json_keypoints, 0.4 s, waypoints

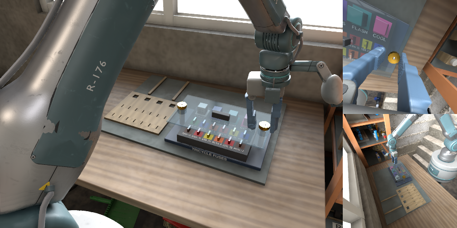R 569 -228 98, 1 -11 -99, 11 -99 11, 35. Base. Camera -29 -254 559, 71 37 -60, 44 -90 -4
{"arm": {"points": [567.5, -214.6, 217.2, 566.1, -200.6, 94.8, 572.0, -255.1, 101.0]}, "base": [0.0, 0.0, 0.000]}

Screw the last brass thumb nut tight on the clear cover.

{"arm": {"points": [568.9, -215.1, 217.3, 559.6, -204.0, 95.0, 595.9, -245.2, 101.0]}, "base": [0.0, -0.1, 0.000]}
